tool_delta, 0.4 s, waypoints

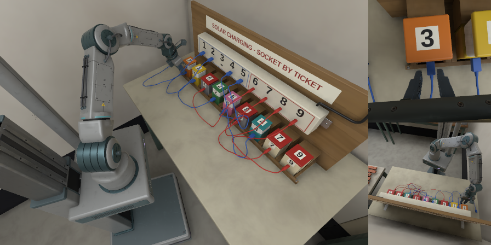R -90 711 912, 29 94 18, 54 0 -84, 27. Base. Camera 784, -8 80 59, 99 10 0

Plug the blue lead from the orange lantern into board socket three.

R493426488503511493504 B500500501
